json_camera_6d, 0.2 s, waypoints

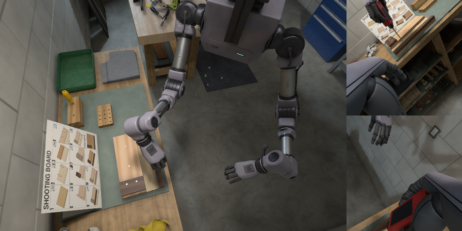R -70 203 897, -1 54 84, 70 61 -38, 35, tips 3 20 123, 22 68 125, 5 72 126, -13 75 122, -32 65 110. L 313 274 944, -3 49 87, 100 -5 6, 88, tips 15 5 124, 25 -98 126, 5 -98 125, -15 -99 122, -38 -94 107. Base. Camera 1109, 2 -49 -87
{"right": {"position": [-0.070, 0.203, 0.897], "rotation": [0.713, -0.586, 0.385, 0.701, 0.606, -0.377], "gripper": 0.035, "thumb": [0.003, 0.020, 0.123], "index": [0.022, 0.068, 0.125], "middle": [0.005, 0.072, 0.126], "ring": [-0.013, 0.075, 0.122], "little": [-0.032, 0.065, 0.110]}, "left": {"position": [0.313, 0.274, 0.944], "rotation": [-0.075, -0.869, 0.489, 0.997, -0.053, 0.059], "gripper": 0.088, "thumb": [0.015, 0.005, 0.124], "index": [0.025, -0.098, 0.126], "middle": [0.005, -0.098, 0.125], "ring": [-0.015, -0.099, 0.122], "little": [-0.038, -0.094, 0.107]}, "base": [0.000, 0.000, 0.000]}

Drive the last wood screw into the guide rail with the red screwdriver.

{"right": {"position": [-0.071, 0.205, 0.899], "rotation": [0.713, -0.585, 0.387, 0.701, 0.605, -0.377], "gripper": 0.020, "thumb": [0.012, 0.057, 0.111], "index": [0.021, 0.050, 0.119], "middle": [0.005, 0.059, 0.122], "ring": [-0.013, 0.068, 0.121], "little": [-0.031, 0.066, 0.110]}, "left": {"position": [0.313, 0.274, 0.943], "rotation": [-0.059, -0.870, 0.490, 0.998, -0.039, 0.051], "gripper": 0.087, "thumb": [0.015, 0.003, 0.125], "index": [0.025, -0.098, 0.126], "middle": [0.005, -0.099, 0.126], "ring": [-0.015, -0.099, 0.122], "little": [-0.039, -0.096, 0.106]}, "base": [0.000, 0.000, 0.000]}
